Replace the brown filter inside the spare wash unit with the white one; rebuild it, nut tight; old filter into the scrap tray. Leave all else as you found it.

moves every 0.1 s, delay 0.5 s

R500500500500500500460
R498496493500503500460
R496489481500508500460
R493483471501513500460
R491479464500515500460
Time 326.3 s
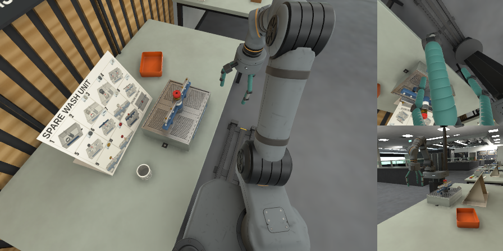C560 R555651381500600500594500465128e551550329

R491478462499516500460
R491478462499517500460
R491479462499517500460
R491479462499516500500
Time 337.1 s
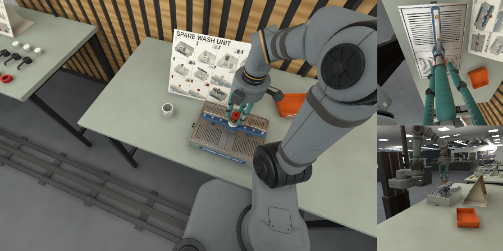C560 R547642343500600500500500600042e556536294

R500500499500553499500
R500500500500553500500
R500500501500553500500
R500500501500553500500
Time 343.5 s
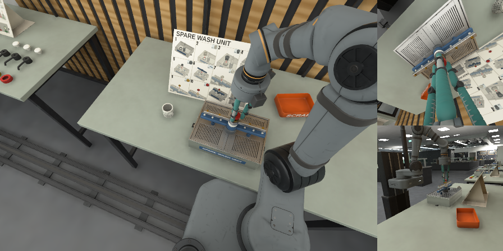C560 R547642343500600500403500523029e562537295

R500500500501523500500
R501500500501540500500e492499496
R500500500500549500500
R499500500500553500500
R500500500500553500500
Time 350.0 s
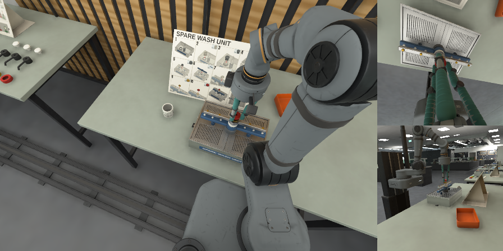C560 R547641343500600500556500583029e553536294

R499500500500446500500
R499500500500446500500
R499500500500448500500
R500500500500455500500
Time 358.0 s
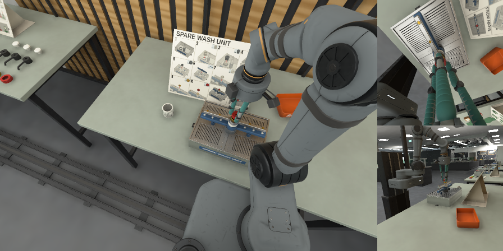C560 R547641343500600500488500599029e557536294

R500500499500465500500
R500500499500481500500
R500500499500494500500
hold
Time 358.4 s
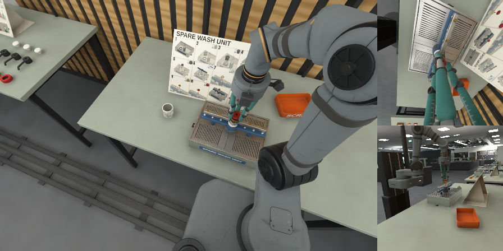C560 R547641343500600500420500560029e561536295

hold
R500500499500503500513
R500500499500508500500
R500500500500524500500e494499498
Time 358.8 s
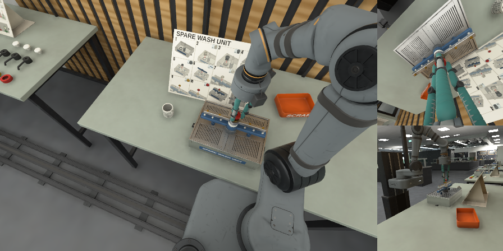C560 R546641343500600500402500522029e562537295

R501500501501540500500
R500500500500550500500
R500500500500553500500
R500500500500553500500
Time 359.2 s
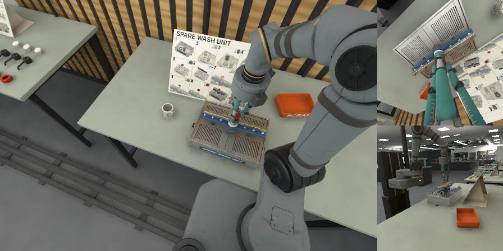C560 R546641343500600500404500527034e562537295

R500500500500553500500
R500500500500553500500
R500500500500554500500
R500500500500554500500
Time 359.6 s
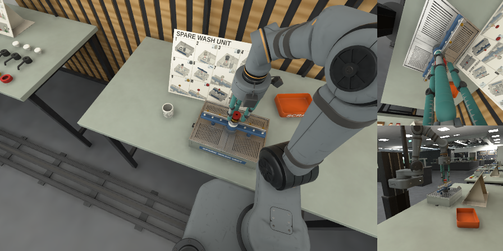C560 R547641343500600500443500582042e559536294

R500500500500554500500
R500500500500553500500e486500500
R500500500500554500500
R500500500500553500500
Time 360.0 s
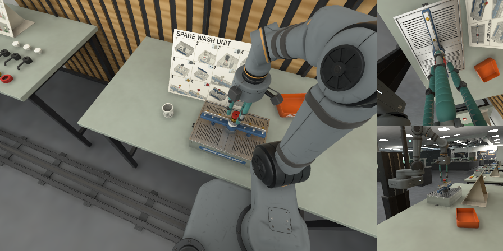C560 R547641343500600500510500599042e555536293

R500500500500554500500
R500500500500554500500
R500500500500553500500
R500500500500553500500
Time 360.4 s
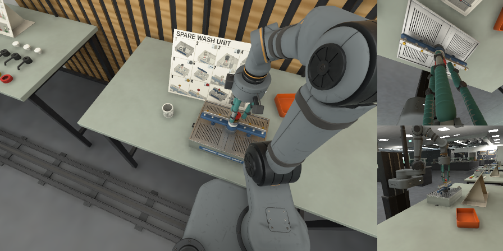C560 R547641343500600500579500561042e550536293

R500500500500554500500
R500500500500554500500
R500500500500553500500
R500500500500553499500
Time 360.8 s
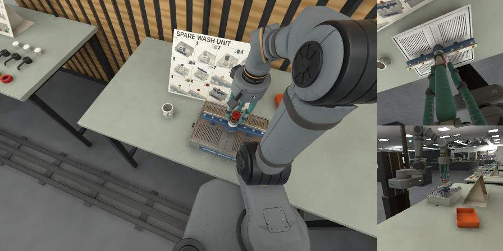C560 R546641343500600500599500484042e546536293

R500500500500554499500
R500500500500554500500
R500500500500554500500
R500500500500553500500
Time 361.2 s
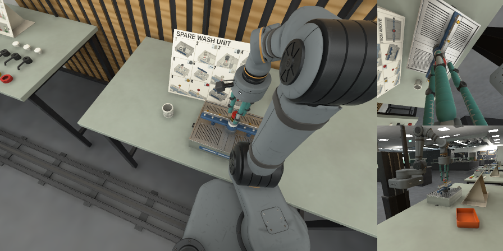C560 R547641343499600500548500412042e542536293

R500500500500554500500
R500500500500553500500
R500500500500554500500
R500500500500554499500
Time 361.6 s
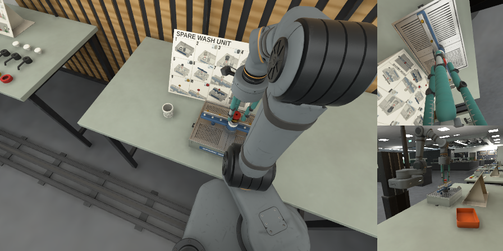C560 R547641343499600500479500402042e538536293

R500500500500552499500
R500499500500544500500
R500500500500534500500
R500500500500519500500
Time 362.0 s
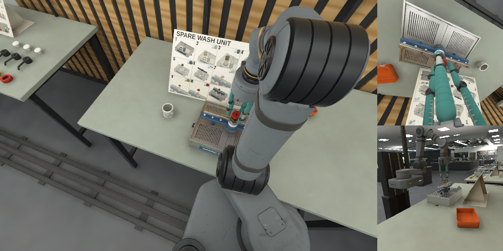C560 R547641343499600500414499448042e535537293

hold
hold
R500500500500500500500
hold
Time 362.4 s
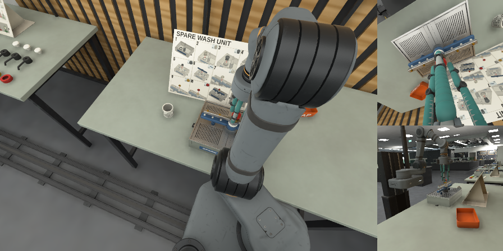C560 R547641343500600500403500523042e533537294

R500500500500500500460
R500500500500497500460
R500500501500492500460
R500500501500477500500
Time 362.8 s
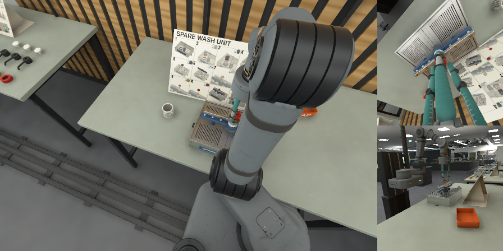C560 R547641343500600500404500528042e533537293

R500500500500460500500
R500500499500450500462
R501500500500447499500
R501500501500447500500
R501500501500447500500
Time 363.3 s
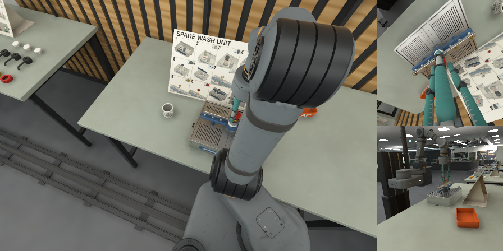C560 R547641343500600500400500504034e534537294

R501500501500447500500
R500499501500446500500
R500499501500446500500
R500499501500446500500
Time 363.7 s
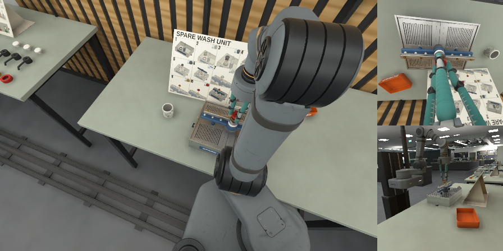C560 R547641343500600500428500431029e536537293

R500499501500446500500
R500499500500446500500
R500499500500446500500
R500499500500446500500
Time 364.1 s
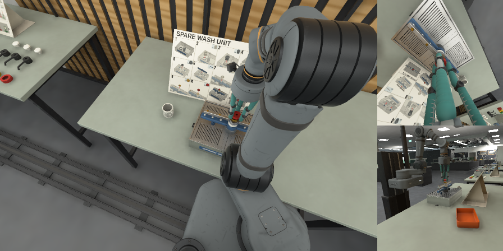C560 R547641343500600500500500400029e539536293

R500499500500447500500
R500499500500446500500
R500498500500446500500
R500498500500446499500
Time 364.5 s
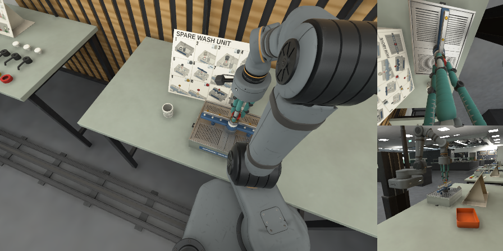C560 R547641343500600500566500425029e543536293

R500498500500447499500e506500499
R500498500500447500500
R500500500500455500500
R500500500500466500500
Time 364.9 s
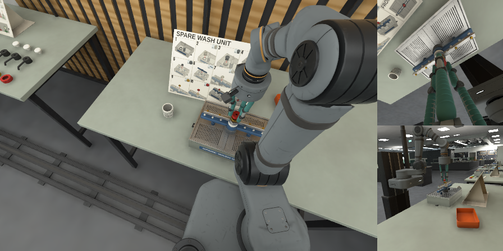C560 R547641343500600500600500497029e548536293

R500500499500481500500
hold
R500500500
hold
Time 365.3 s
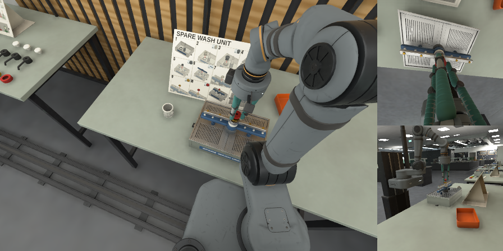C560 R546640343500600500571500571029e551536293

R500498500
R499487500
R497477502500502500500
R491477507500508500500
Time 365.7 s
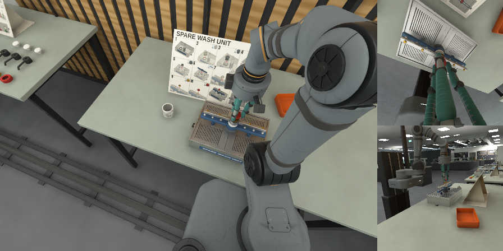C560 R547640343500600500563500578029e552536292

R485484512499514500500
R481494516499518500500
R478502517500519500500
R479507517501518500500
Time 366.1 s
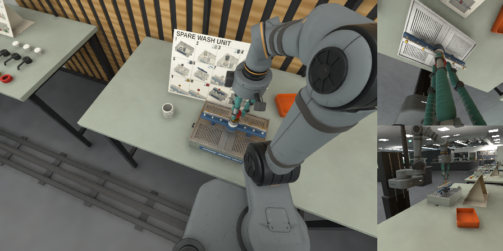C560 R546635343500600500564499577029e552536290

R479510516501518501500
R479512516501519501500
R479514517501519500500
R479516517501519500500
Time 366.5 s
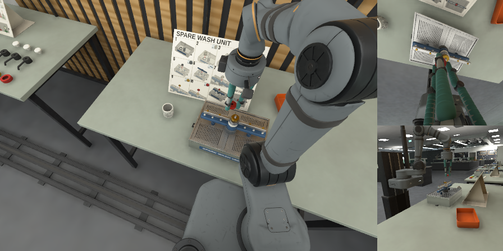C560 R537632350501600499582500557029e547536296

R479517516501518500500
R479518517501518500500
R479520517501519501500
R479522516501519501500
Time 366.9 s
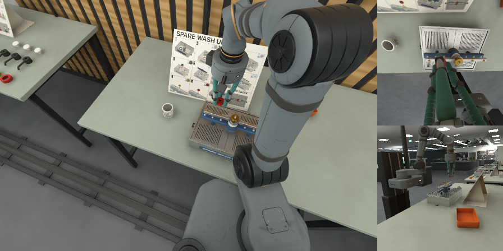C560 R529637357500600499594500534029e540538305

R480523516501518500500
R479524517501518500500
R479526517501519500500
R479529517502519501500
